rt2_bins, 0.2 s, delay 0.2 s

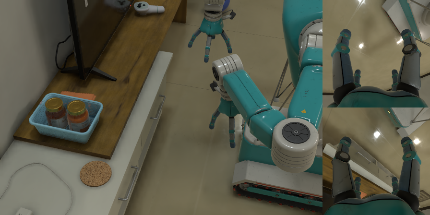R 418 10 573, -2 0 -100, 0 100 0, 126, tips 0 -73 123, 72 0 123, 0 72 123, -72 0 123. L 278 360 552, -23 0 -97, 0 -100 0, 126, tips 0 73 123, 73 0 123, 0 -73 123, -73 0 123. Camera 289 1237 1440, 18 -70 -69, -97 -25 1

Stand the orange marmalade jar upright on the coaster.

0 128 128 115 128 128 128 0 128 128 128 128 128 128 128 128 128 128 128 128 126 128 110 128 136 128 0 128 128 128 128 128 128 128 128 128 128 128 128
